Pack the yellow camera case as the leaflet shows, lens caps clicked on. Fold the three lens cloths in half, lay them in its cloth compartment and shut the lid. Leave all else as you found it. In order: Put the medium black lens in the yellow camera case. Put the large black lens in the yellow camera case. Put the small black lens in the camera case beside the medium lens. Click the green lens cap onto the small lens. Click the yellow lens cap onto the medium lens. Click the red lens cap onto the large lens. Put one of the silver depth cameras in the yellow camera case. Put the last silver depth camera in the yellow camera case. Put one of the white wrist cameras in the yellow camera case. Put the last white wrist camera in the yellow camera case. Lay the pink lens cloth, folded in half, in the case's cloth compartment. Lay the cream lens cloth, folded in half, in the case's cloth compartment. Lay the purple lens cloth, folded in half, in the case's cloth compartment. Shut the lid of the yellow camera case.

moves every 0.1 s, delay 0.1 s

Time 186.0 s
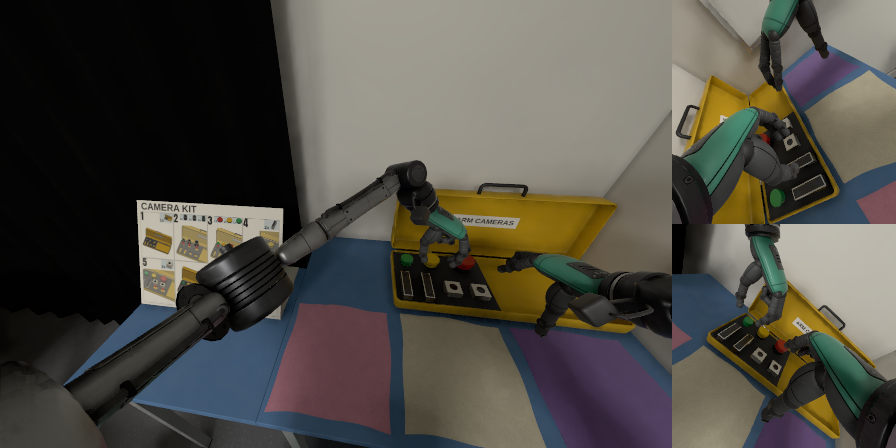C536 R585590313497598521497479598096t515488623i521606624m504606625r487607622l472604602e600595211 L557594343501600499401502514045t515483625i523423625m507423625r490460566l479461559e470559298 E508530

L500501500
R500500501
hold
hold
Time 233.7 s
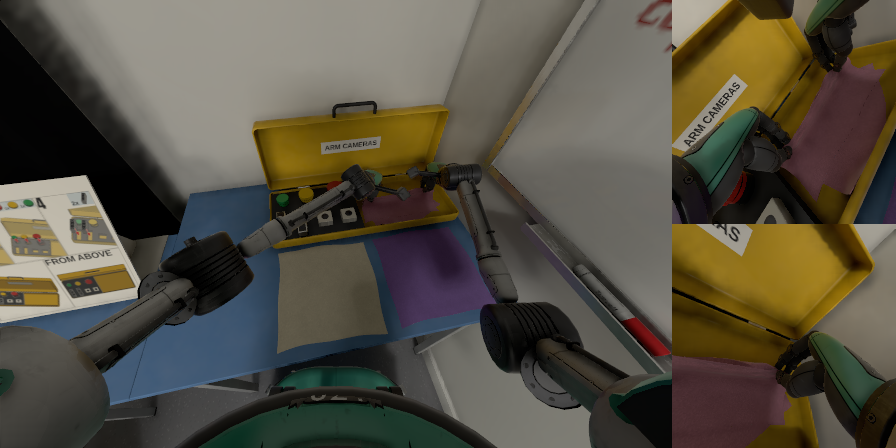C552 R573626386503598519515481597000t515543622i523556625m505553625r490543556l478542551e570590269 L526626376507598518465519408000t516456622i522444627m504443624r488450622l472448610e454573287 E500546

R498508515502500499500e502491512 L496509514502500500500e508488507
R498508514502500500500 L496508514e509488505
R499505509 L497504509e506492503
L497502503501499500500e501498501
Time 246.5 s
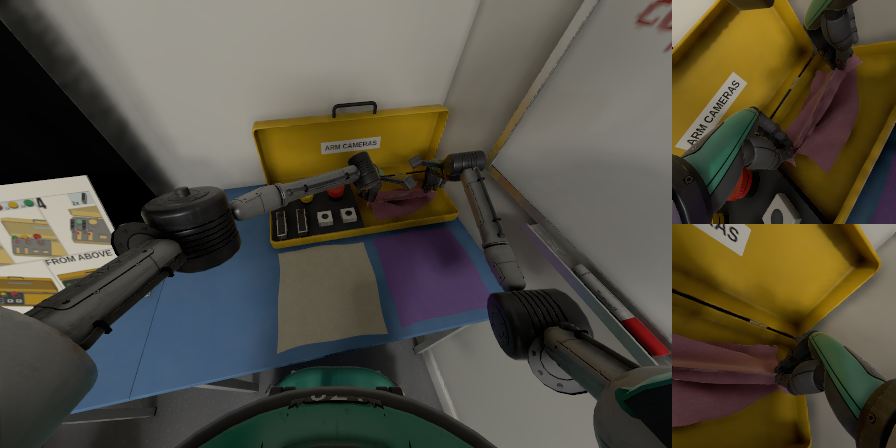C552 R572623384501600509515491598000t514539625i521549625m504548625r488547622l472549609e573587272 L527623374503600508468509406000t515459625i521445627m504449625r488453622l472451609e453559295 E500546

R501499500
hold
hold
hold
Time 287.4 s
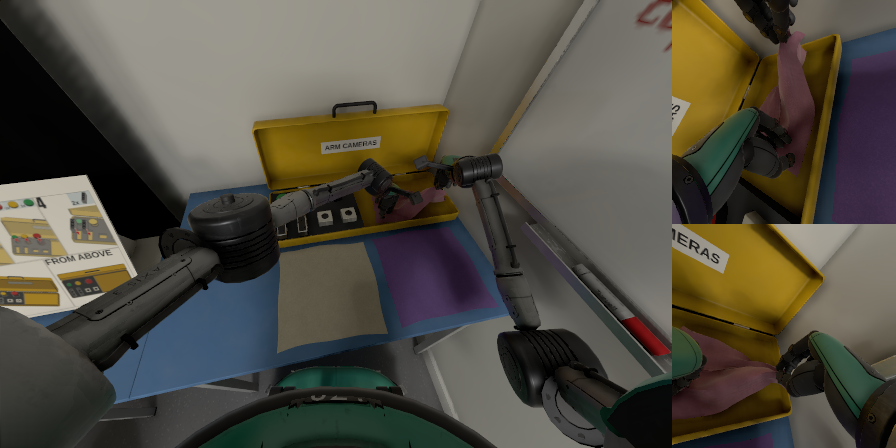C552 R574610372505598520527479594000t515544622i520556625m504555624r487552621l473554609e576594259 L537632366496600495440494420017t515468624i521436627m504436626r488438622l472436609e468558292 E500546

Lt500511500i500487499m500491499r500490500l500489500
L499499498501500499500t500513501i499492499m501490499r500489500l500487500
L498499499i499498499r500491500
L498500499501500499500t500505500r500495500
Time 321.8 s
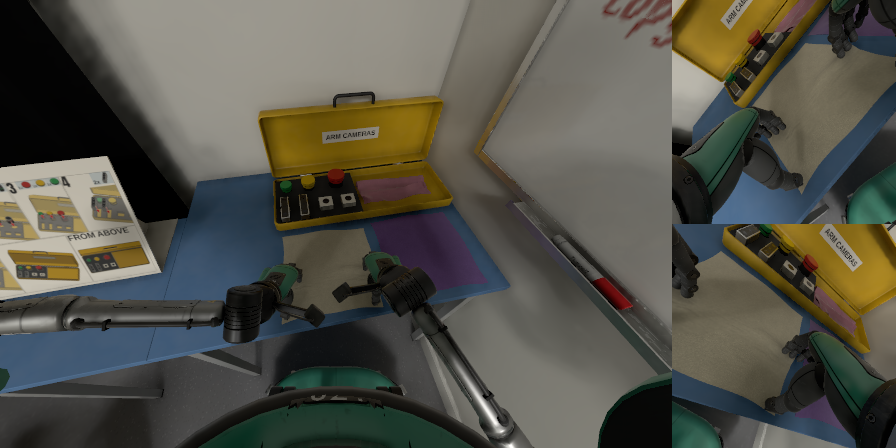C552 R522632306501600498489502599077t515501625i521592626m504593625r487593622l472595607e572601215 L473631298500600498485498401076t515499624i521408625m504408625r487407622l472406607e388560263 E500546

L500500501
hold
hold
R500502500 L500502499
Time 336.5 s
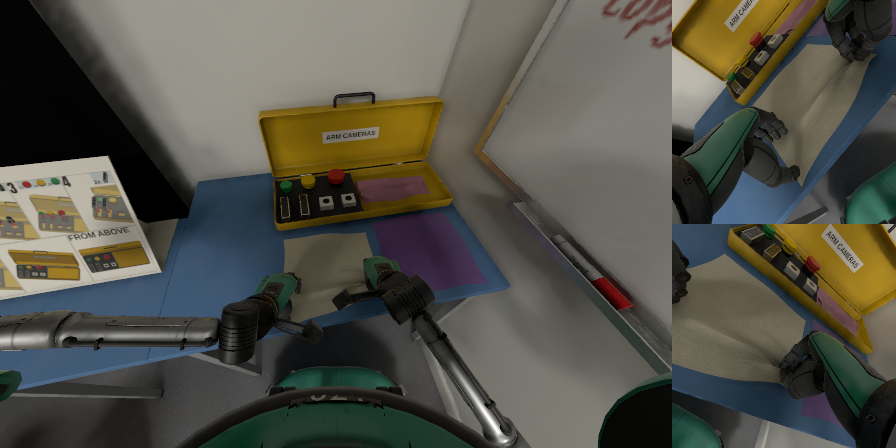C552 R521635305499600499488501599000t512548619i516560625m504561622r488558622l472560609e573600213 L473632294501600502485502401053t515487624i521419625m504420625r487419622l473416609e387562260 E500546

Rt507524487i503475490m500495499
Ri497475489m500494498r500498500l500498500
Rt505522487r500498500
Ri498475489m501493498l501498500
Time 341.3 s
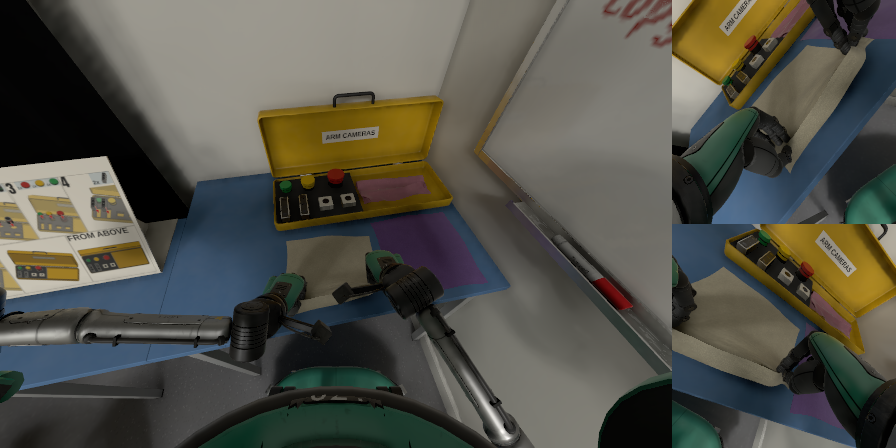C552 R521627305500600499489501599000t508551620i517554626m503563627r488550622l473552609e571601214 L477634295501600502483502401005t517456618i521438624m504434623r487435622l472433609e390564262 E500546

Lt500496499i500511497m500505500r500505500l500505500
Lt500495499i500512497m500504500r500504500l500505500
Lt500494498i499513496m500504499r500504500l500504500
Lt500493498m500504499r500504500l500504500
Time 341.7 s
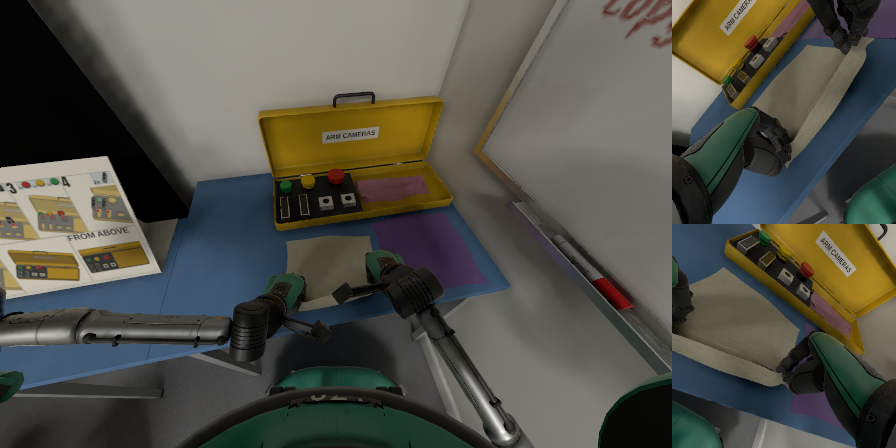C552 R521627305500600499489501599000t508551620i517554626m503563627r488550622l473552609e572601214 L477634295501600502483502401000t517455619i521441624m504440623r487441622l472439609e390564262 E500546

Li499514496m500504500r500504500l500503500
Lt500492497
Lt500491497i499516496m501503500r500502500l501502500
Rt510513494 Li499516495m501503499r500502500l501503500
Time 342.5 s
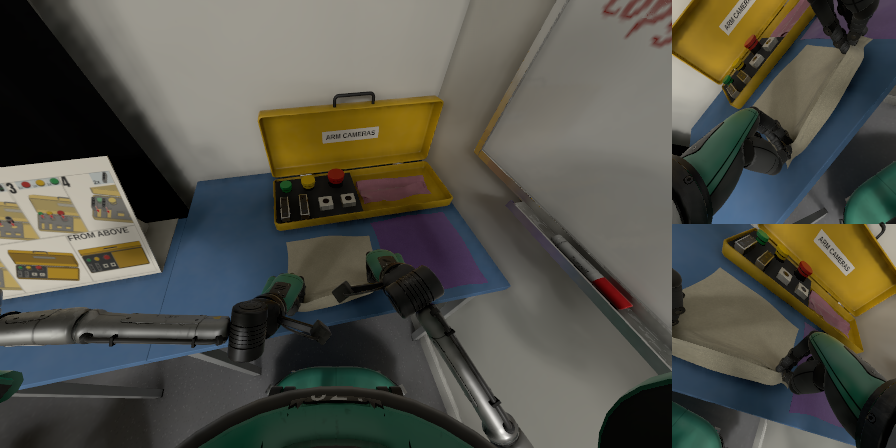C552 R522626305500600499491501600000t509551620i519554626m504563627r488550622l473552609e571601214 L476633294500600501483501401000t517455620i522442626m504444624r487448622l473446610e390564262 E500546

R499491504500504500500t508510496 L497482506500502500500i498515495r500501500l500501500e495487503
R500488506500505500500i500485494 L497478508499503500500i498516495r500502500l500501500
R500485509501506500500e497503516 L497475511499504500500
R499483511501506500500e503502523 L496474513499504500500m500504499l500501500
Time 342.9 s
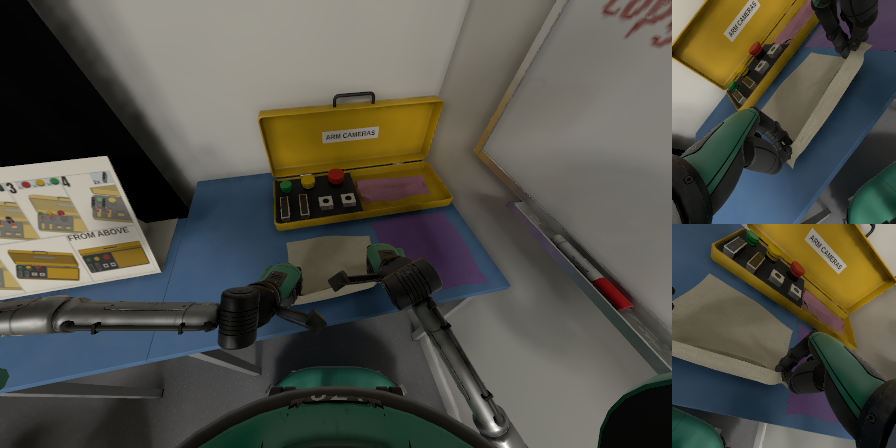C552 R521622307500600499497501600000t509550620i520554626m503563626r488550622l473552609e568602216 L475625297500600500481500402000t516456621i521443627m504445624r487449622l472447610e388559263 E500546

R499481514502505500500e500502525 L496474515500503500500t501489496i499516494l500501500
R499479517502504500500t508510496e500501527 L496474517502502500500r500501500
R498477518503504500500e501500531 L496475519503502500500l500501500
R498476519503504499500e499500531 L496476520503502499500l500501500
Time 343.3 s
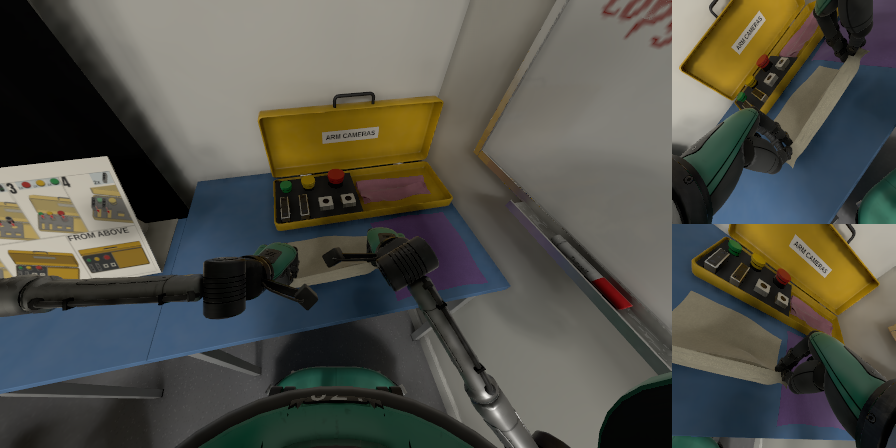C552 R521613315500600503505497600000t509550620i520554626m503563626r488550622l473552609e568603230 L474613305500600503476503403000t516456622i521443627m504445624r487451622l472448610e385552263 E500546

R498477519503504499500e500498533 L497477520503503499500t501488495m500504499r500501500
R498478518503504500500e501497531 L497478519503503499500i499517494
R499486511 L497486512l500501500
R500494504
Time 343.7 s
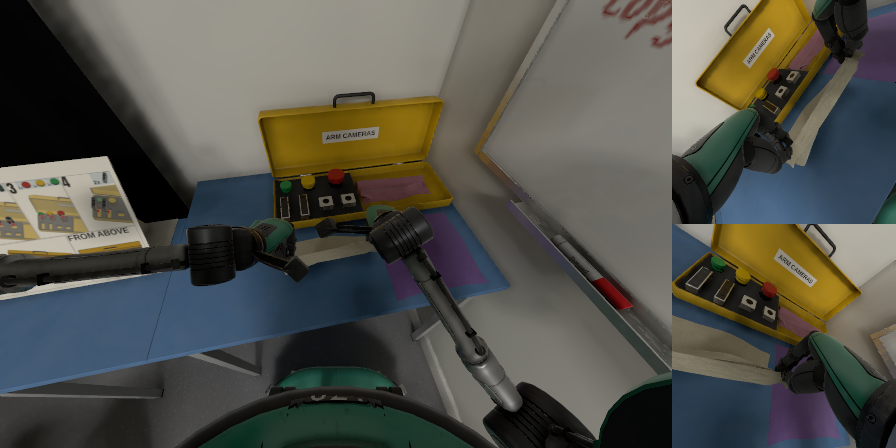C552 R520605321501600506510494599000t509550620i520554626m503563626r488550622l473552609e568602240 L473605312502600506473506404000t517456622i522443627m504446625r487452622l472449610e383548263 E500546

Rt507509496 L500499500t500487495r500501500
hold
R501500500 L500500500l500501500
Li497517494m500504498
hold
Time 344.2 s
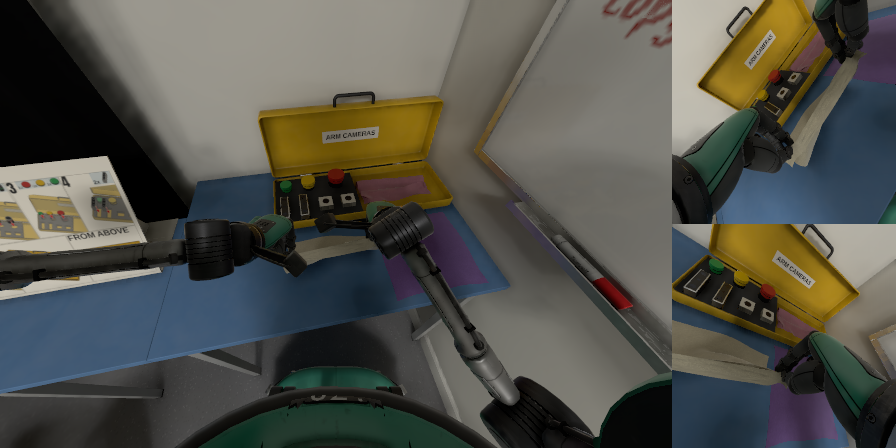C552 R520604322500600506510494599000t509550620i520553626m503562626r488550622l473552609e568602242 L472604312502600506473506404000t517456622i523444627m504446625r487453622l472450610e383547263 E500546

hold
Lt501486494m501504498
Li498517493
L499499500
R500490508502501500500 L499490507502500500500
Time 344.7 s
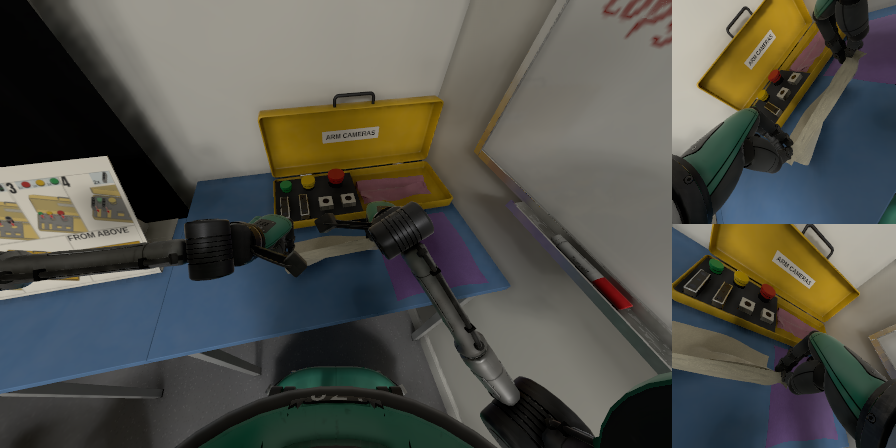C552 R520604322500600506510494599000t509550620i520553626m503562626r488550622l473552609e568602241 L472604312502600506473506404000t516457622i521444627m504447624r487453622l472451610e383547263 E500546

R500477518504502499500e503493527 L498477518504501499500
R501470524506502499500e504489536 L499470524505501498500
R502470525506502499500e500490531 L501469525506501498500
R505473523506502499500 L504472524506501498500
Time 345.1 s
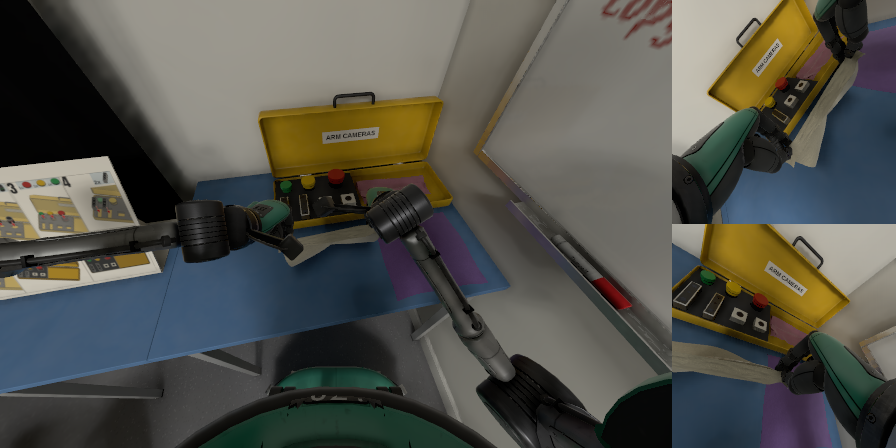C552 R520597328501599511512488599000t509550620i520553626m503562626r488550622l473552609e568599250 L472597318503599511472511405000t516457622i520443627m504447624r487453622l472451610e383544264 E500546

R508476522507503499500 L506475522507502498500
R512479520507503499500 L510478519507502498500
R514481518507502499500 L512479518508502498500
R516484517508502499500 L515481518508501498500
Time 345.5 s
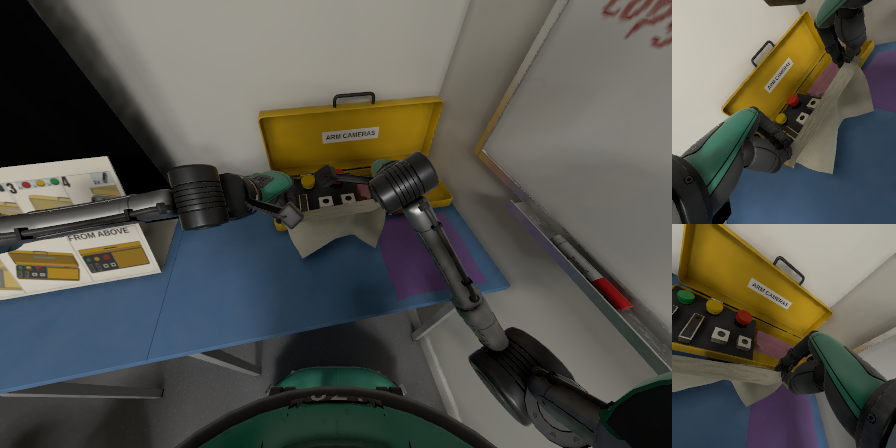C552 R523587337503598520515479597000t509550620i520553626m503562626r488550622l473552609e567596258 L475587328506598519470520407000t516457622i520443627m504447624r487453622l472451610e384543267 E500546

R518486517508503499500 L517484517507501497500
R522489514506502499500e506500498 L521488514506501498500
R526493512505501499500 L524492511505501498500
R530497510504501499500 L529495509504500499500e521504523
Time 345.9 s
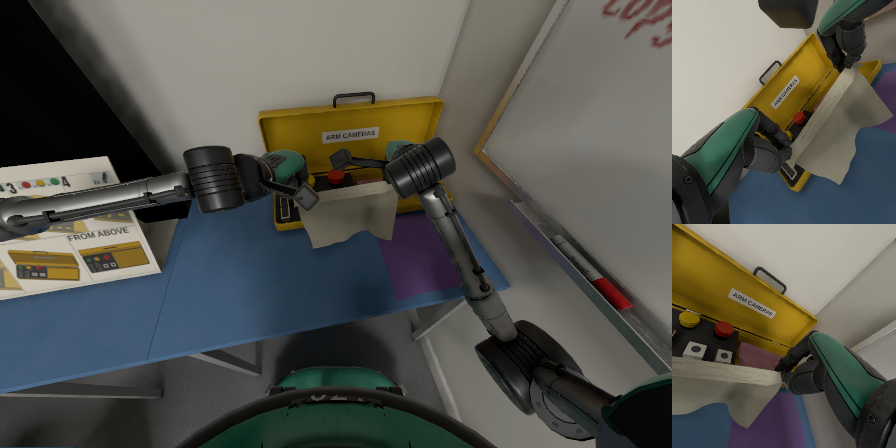C552 R530581345505595530517470594000t509550620i520553626m503562626r488550622l473552609e570595260 L482580335510595529469530410000t516457622i520443627m504447624r487453622l472451610e389544273 E500546

R533499509504501499500 L532497508504500499500e525504524
R534500508504501499500m501493497 L533498508504500499500
R534500507503501499500 L533499507504500499500
R533500507503501499500 L532500507504500499500
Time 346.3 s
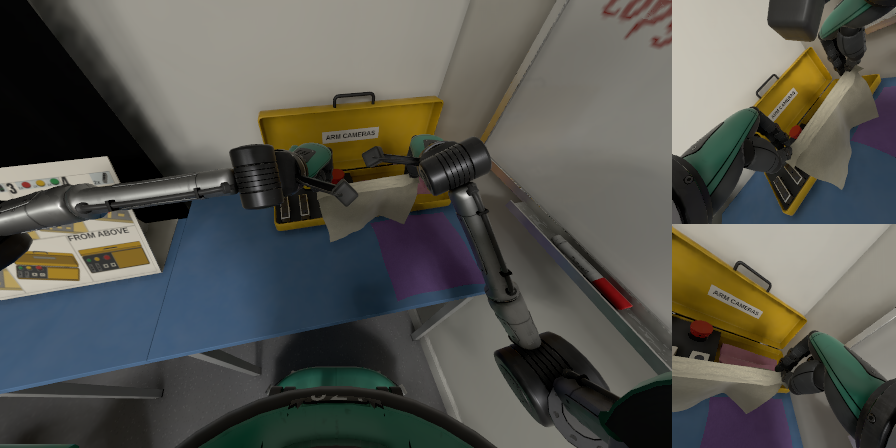C552 R543580349507593535518465592000t509550620i520553626m503562626r488550622l473552609e576595256 L495579339511594533470535411000t516457622i520443627m504447624r487453622l472451610e399546282 E500546

R533500507504501499500 L532499507504500499500
R524500505 L523499505
R512500502 L511499501501500499500
hold
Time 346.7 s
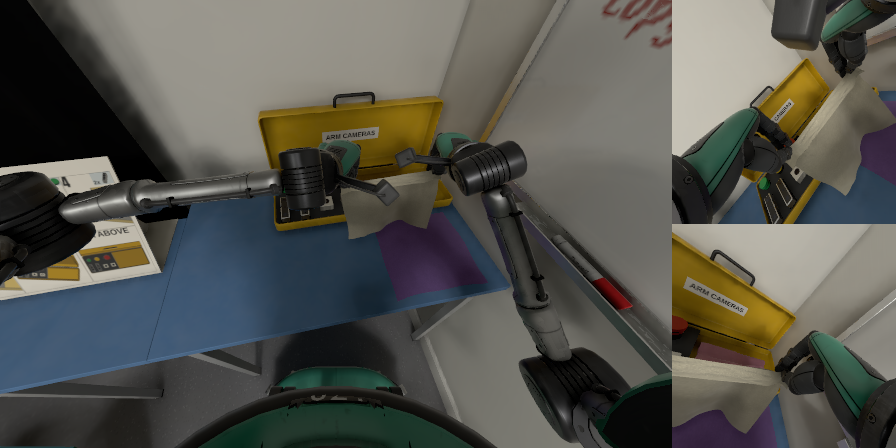C552 R555580352508592539519461590000t509550620i520553626m504562626r488550622l473552609e582594252 L507579342512592537470539413000t516457622i520443627m504447624r487453622l472451610e409549289 E500546

hold
hold
hold
hold
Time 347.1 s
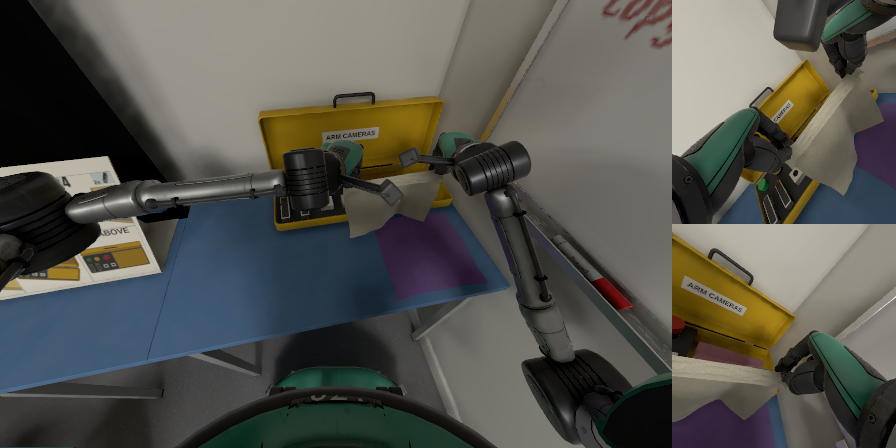C552 R556580352508592539519460590000t509550620i520553626m504562626r488550622l473552609e583594251 L508579342513592538470540413000t516457622i520443627m504447624r487453622l472451610e410549289 E500546

Re486506498 L499500500
Re471512496
Re464513496
Re463511496 Le500496501
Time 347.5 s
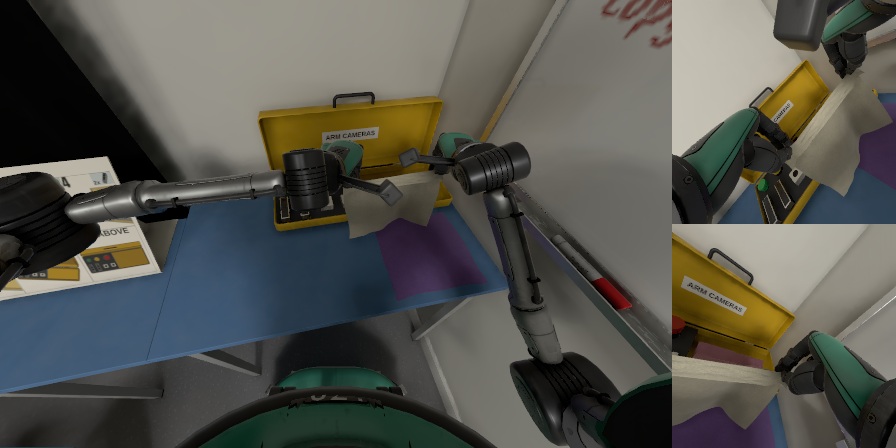C552 R556580352508592539519460590000t509550620i520553626m504562626r488550622l473552609e577597251 L508579342513592538470540413000t516457622i520443627m504447624r487453622l472451610e410549289 E500546

Re462509496
R501500500e463506496
Re475503497
hold
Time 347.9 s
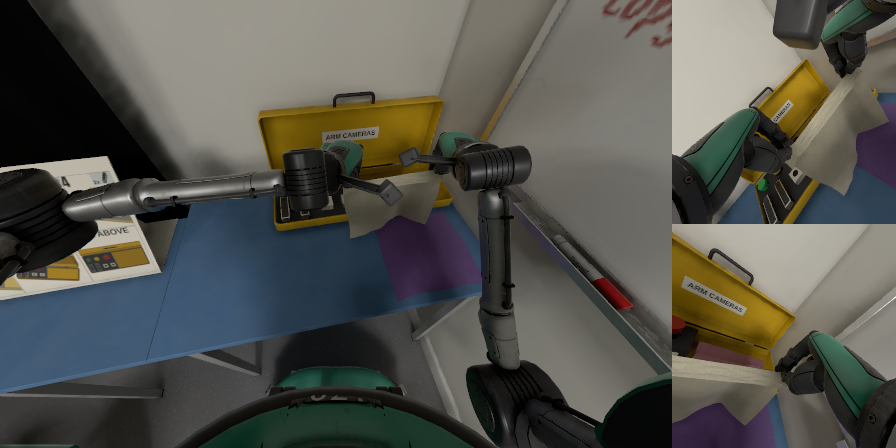C552 R556580352507592539519460590000t509550620i520553626m504562626r488550622l473552609e562600249 L508579342513592538470540413000t516457622i520443627m504447624r487453622l472451610e410548289 E500546

R501500500
hold
hold
hold
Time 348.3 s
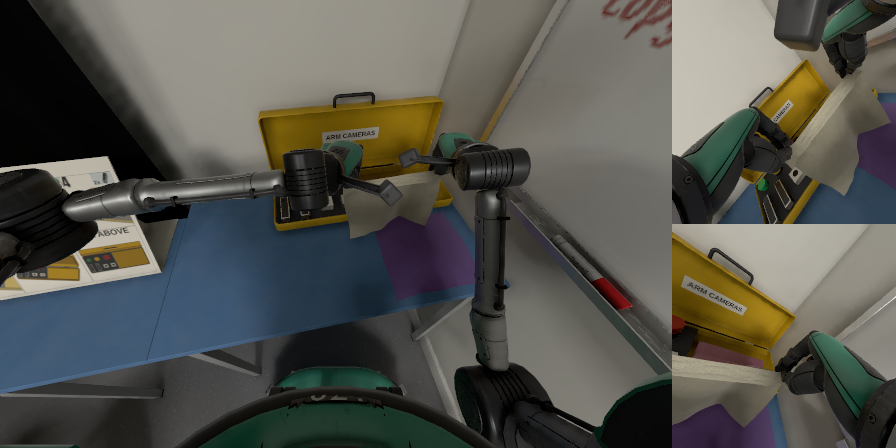C552 R556580352508592539519460590000t509550620i520553626m504562626r488550622l473552609e559601249 L508579342513592538470540413000t516457622i520443627m504447624r487453622l472451610e410548289 E500546

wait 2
R514500503501501499500e520499500 L513499503502500500500
R527500506503501499500e539496498 L526499506503500499500
R535500508504500499500e544494496 L534499507503500499500
R535500508504500500500e532495495 L534499507503500499500
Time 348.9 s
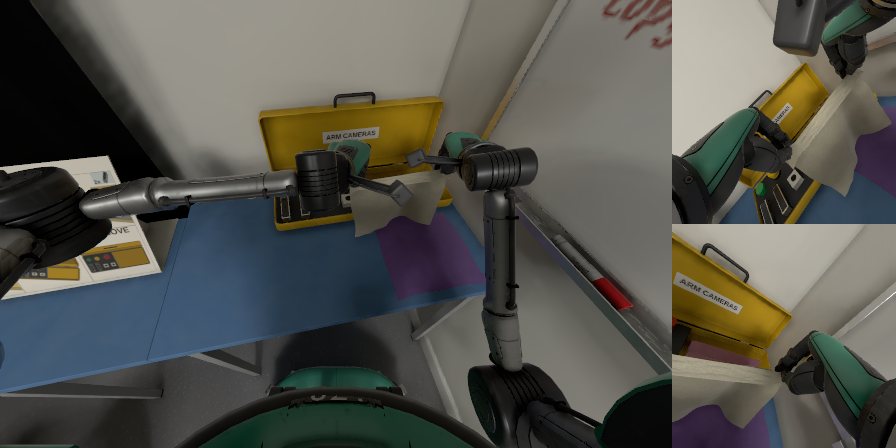C552 R561580353509591540519459589000t509550620i520553626m504562626r488550622l473552609e567600248 L513579343514591539471542414000t516457622i520443627m504447624r487453622l472451610e415549292 E500546

R534499508503501500500 L533499507504500499500
R530499507503501499500 L529499507504500499500
R519499504 L518499504
R508500501 L507499501
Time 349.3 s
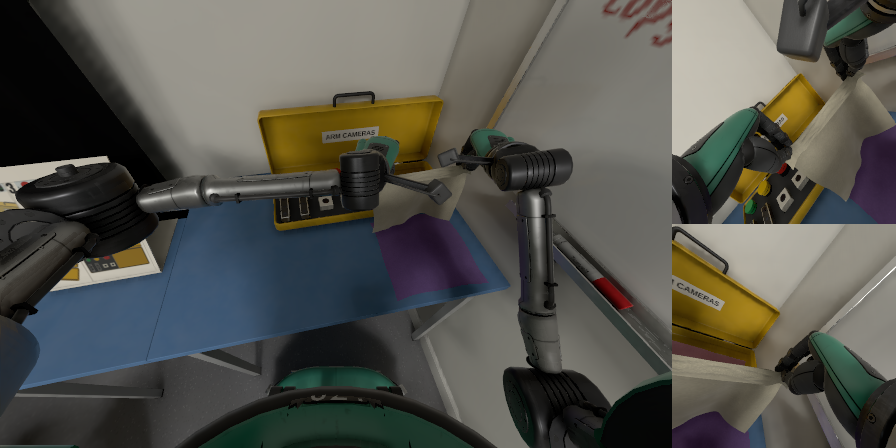C552 R574580357510589544519454587000t509550620i520553626m504562626r488550622l473552609e576598247 L526578347514589543471546416000t516457622i520443627m504447624r487453622l472451610e427551296 E500546

R502500500501500500500
hold
hold
hold
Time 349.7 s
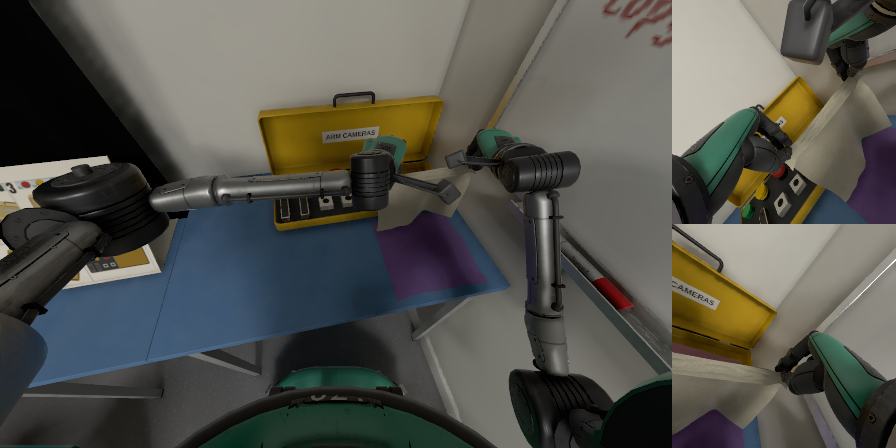C552 R576580357510588546519453586000t509550620i520553626m504562626r488550622l473552609e577598246 L528578347515589544471546416000t516457622i520443627m504447624r487453622l472451610e429551296 E500546

hold
B502500500
R500499500 B509500500
R500500501 B518500500
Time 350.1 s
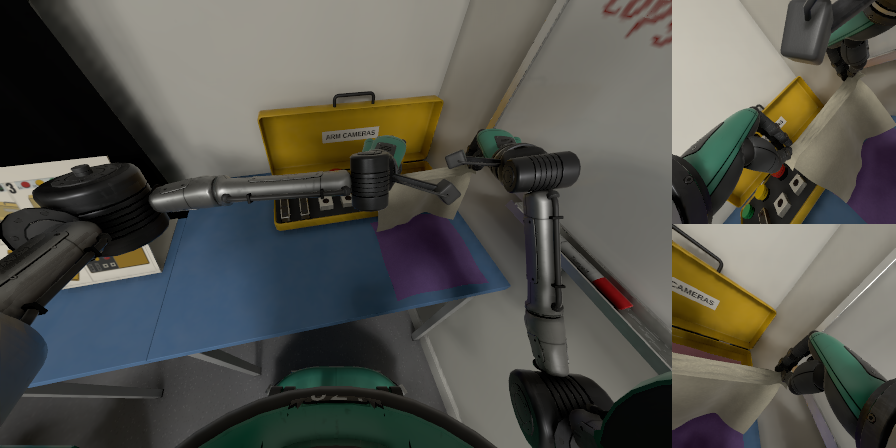C552 R576580357510588546519453586000t509550620i520553626m504562626r488550622l473552609e577598247 L528578347515589544471546416000t516457622i520443627m504447624r487453622l472451610e429551298 E500546

B526500500
B529500500
B528500500
B522500500
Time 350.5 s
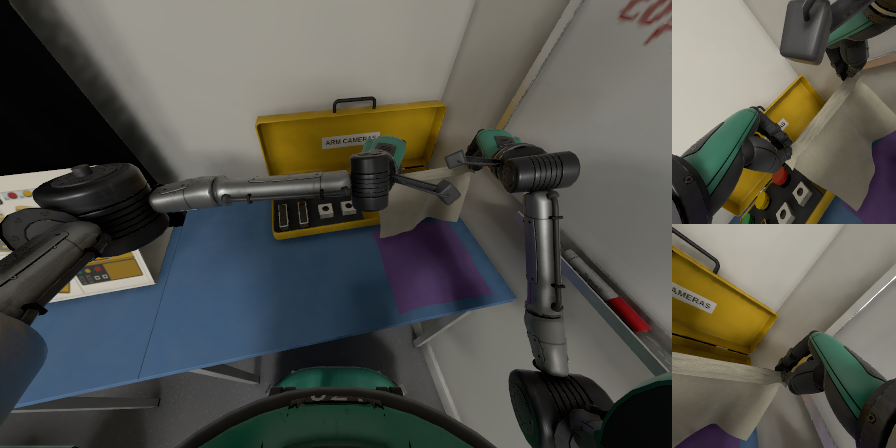C552 R576580357510588546519453586000t509550620i520553626m504562626r488550622l473552609e577598246 L528579347515589544471546416000t516457622i520443627m504447624r487453622l472451610e429551296 E500546

B512500500
hold
hold
hold
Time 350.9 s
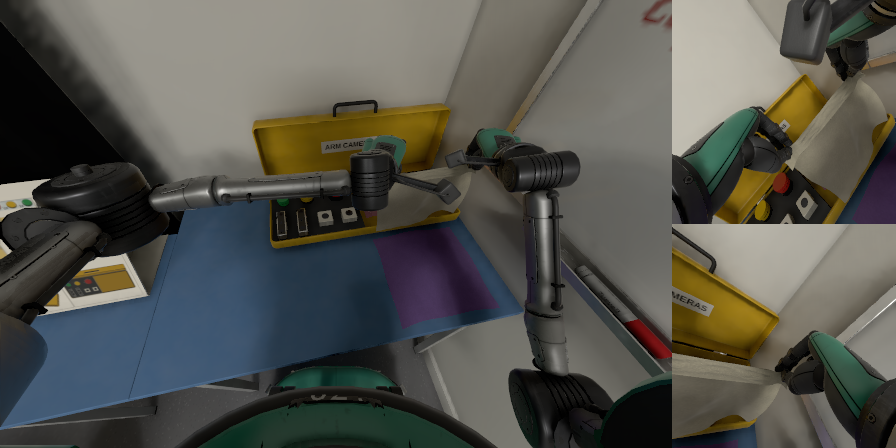C552 R576580357510589545519453586000t509550620i520553626m504562626r488550622l473552609e577598246 L528579347515589544471546416000t516457622i520443627m504447624r487453622l472451610e429551296 E500546

hold
hold
hold
hold
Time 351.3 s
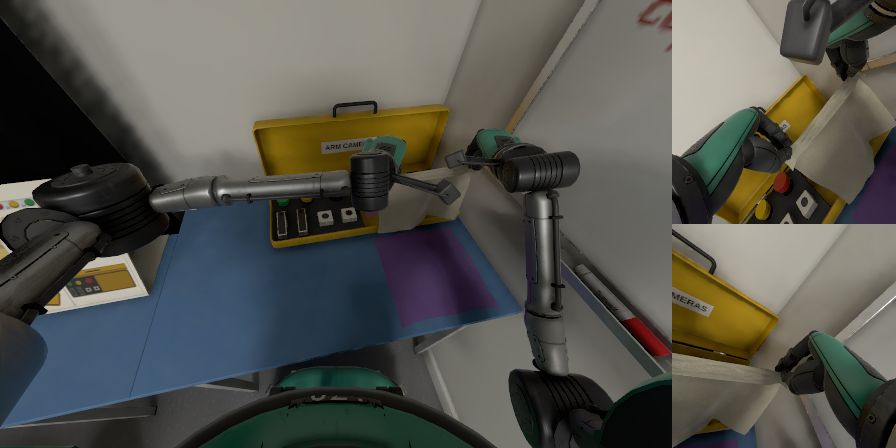C552 R576580357510588546519453586000t509550620i520553626m504562626r488550622l473552609e577598246 L528579347515589544471546416000t516457622i520443627m504447624r487453622l472451610e429551296 E500546

L500499499
hold
R500500500
hold
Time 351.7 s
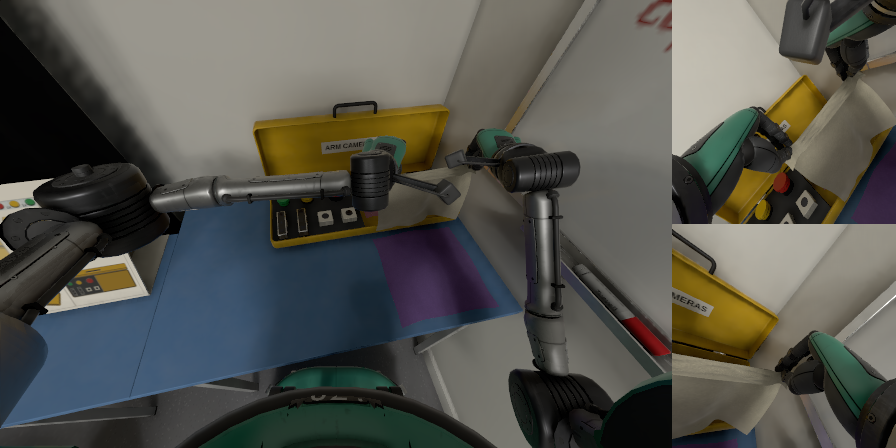C552 R576580357510588546519453586000t509550620i520553626m504562626r488550622l473552609e577598246 L528579347515589544471546416000t516457622i520443627m504447624r487453622l472451610e429551296 E500546

hold
hold
hold
hold
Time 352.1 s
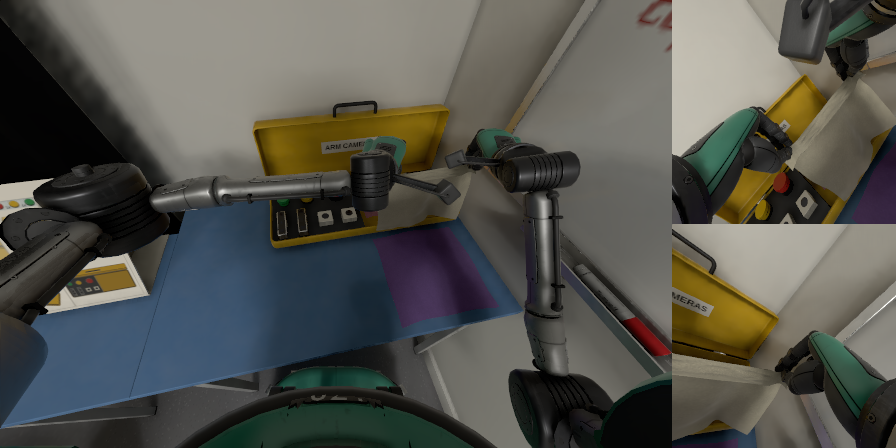C552 R576580357510588546519453586000t509550620i520553626m504562626r488550622l473552609e577598246 L528579347515589544471546416000t516457622i520443627m504447624r487453622l472451610e429551296 E500546

hold
hold
hold
hold
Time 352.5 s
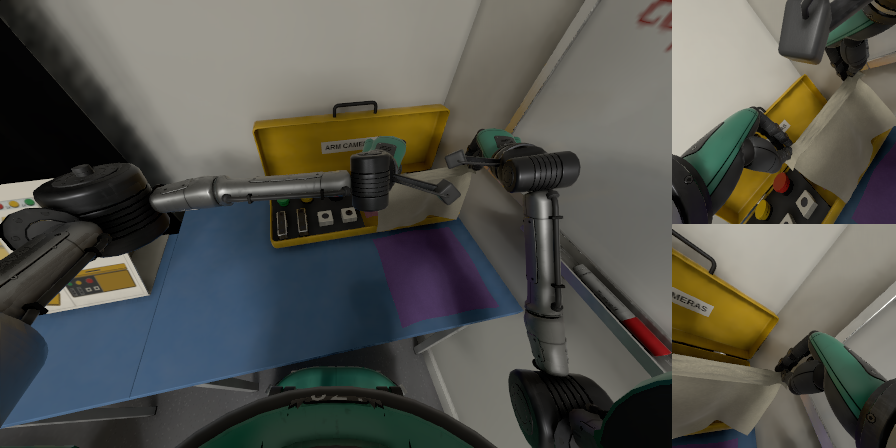C552 R576580357510588546519453586000t509550620i520553626m504562626r488550622l473552609e577598246 L528579347515589544471546416000t516457622i520443627m504447624r487453622l472451610e429551296 E500546

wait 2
R501502501 L500494500
R502504503 L501490501501500499500
R503505503 L501487502502500499500
R503505503 L501488502502500499500
R503505504 L500489503502500499500
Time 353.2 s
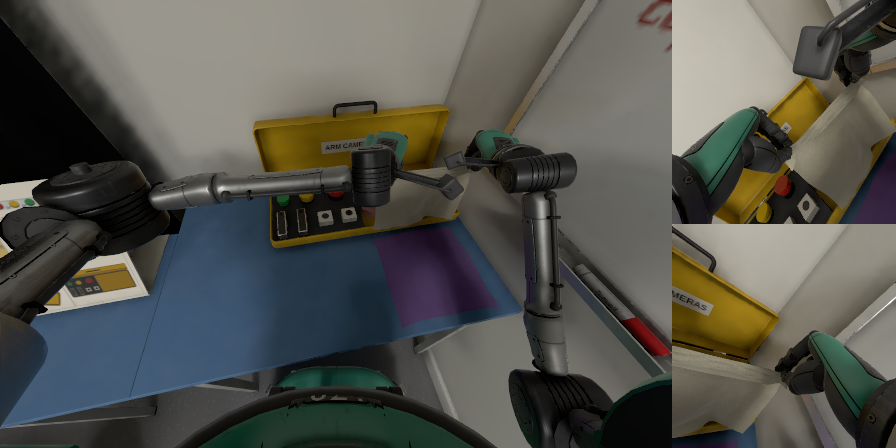C552 R577581358510588546519453586000t509550620i520553626m504562626r488550622l473552609e577598246 L529576348515588545472547417000t516457622i520443627m504447624r487453622l472451610e430550297 E500546

R502505505 L500491504502500499500
R502505507 L499493506
R501505508 L499496507
R501504510 L498499509
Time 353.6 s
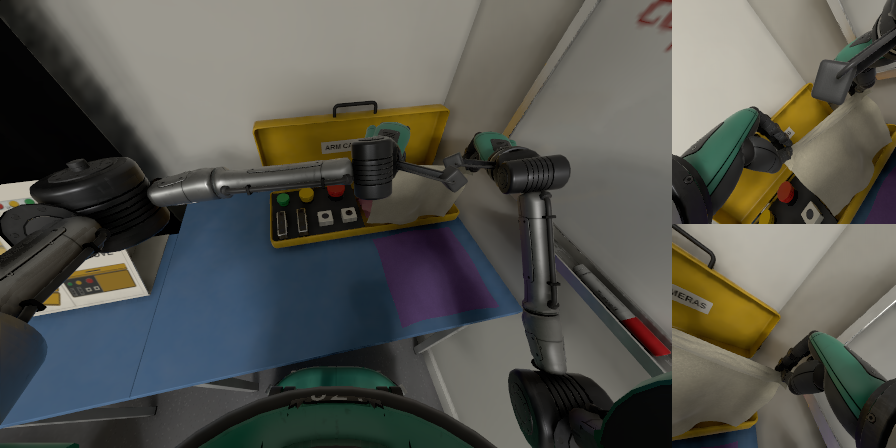C552 R577583360510588546519453586000t510550620i520553626m504562626r488550622l473552609e577598247 L529572350517587547472550418000t516457622i520444627m504447624r487453622l472451610e430549297 E500546

R498504511 L498502510
R498505511 L498505511
R498506511499500500500 L498506511499500501500
R498507511 L498507511498500501500r500497500l500496500e501497501
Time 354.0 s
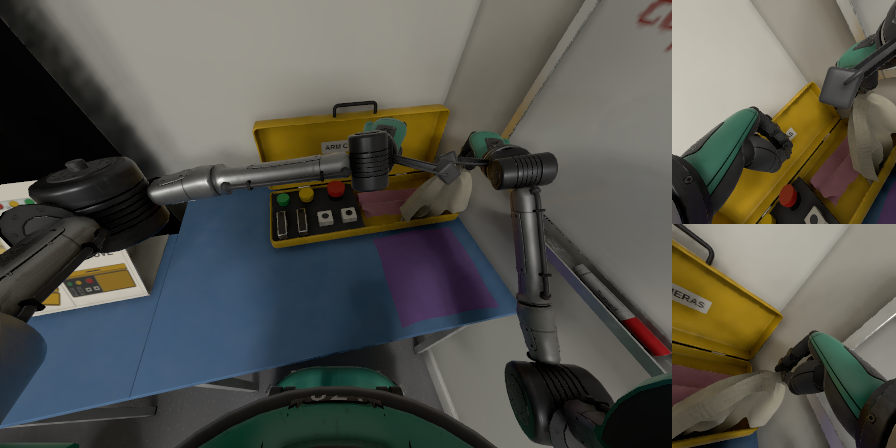C552 R577586364510588545519453586000t509550620i520553626m504562626r488550622l473552609e576598249 L528573354516587547472550418000t516455622i520447626m504449623r487453622l472451610e430549297 E500546

R498507512499499501500 L498507512498500501500
R498508512498499501500 L498508512498500501500r500497500
R498508512 L498508512497500500500t501495499i501510497m500500501
R497509512498499500500 L498508512497500500500t500504501i501504499m500498501
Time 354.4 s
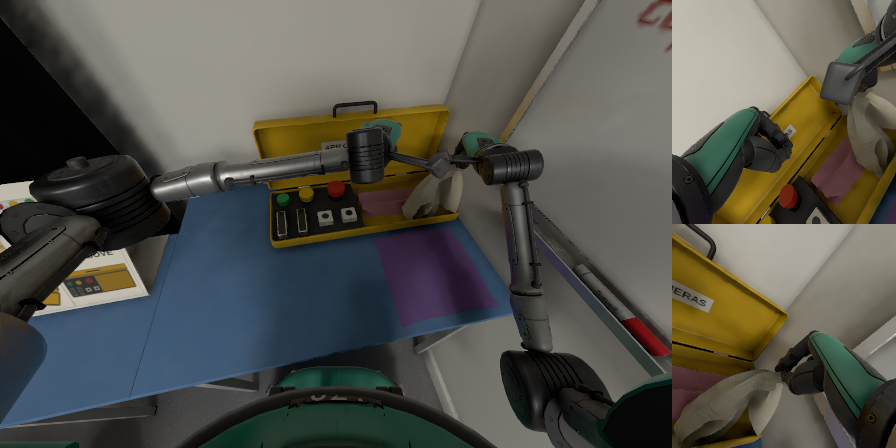C552 R576589369509590543519456588000t509550620i520553626m504562626r488550622l473552609e576597253 L527576359515588544471547416000t516455622i520447626m504449623r487450622l472447610e430549297 E500546

R497509513 L498508512498500501500i501504499
R498509514498500500500 L497510513498500501500t499503500
R498511514498500501500 L497511515497500501500
R497511515497499501500 L497512516497500501500t500499500
